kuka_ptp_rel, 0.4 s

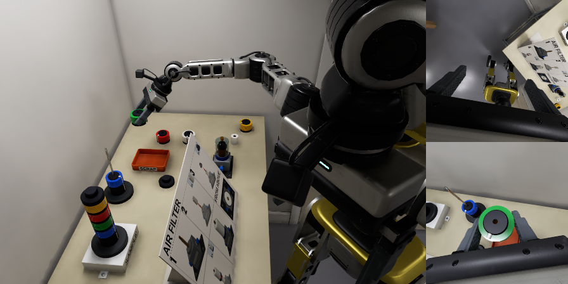R joints 108 113 -108 83 -81 46 -23, 342 -693 1027, 69 -15 -71, -22 -98 0, 55. L joints 159 18 -129 73 -28 105 -141, 382 132 1372, 0 0 -100, 0 -100 0, 110. Torso joints 469. Base. Camera 575 255 1655, -38 -68 -62, -86 51 -3

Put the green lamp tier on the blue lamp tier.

R: PTP_REL {A1 1.08, A2 -2.82, A3 0.96, A4 -0.50, A5 2.28, A6 2.91, A7 -2.62}
R: GRIP(45.1)
